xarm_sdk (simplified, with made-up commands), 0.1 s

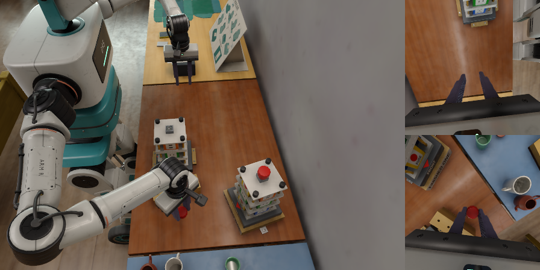R 344 -385 93, 1 0 -100, -74 -67 0, 35. L 380 150 179, 0 0 -100, -100 0 0, 41. Base. Camera 391 -721 931, 5 61 -79, 100 -9 -1
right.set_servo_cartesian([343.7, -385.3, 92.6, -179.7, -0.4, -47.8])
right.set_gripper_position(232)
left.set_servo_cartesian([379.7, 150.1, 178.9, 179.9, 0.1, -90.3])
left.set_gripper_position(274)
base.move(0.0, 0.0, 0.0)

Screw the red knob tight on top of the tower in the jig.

right.set_servo_cartesian([340.8, -352.3, 127.6, -180.0, 0.0, -30.8])
right.set_gripper_position(189)
left.set_servo_cartesian([379.6, 150.2, 179.1, 179.9, 0.1, -90.3])
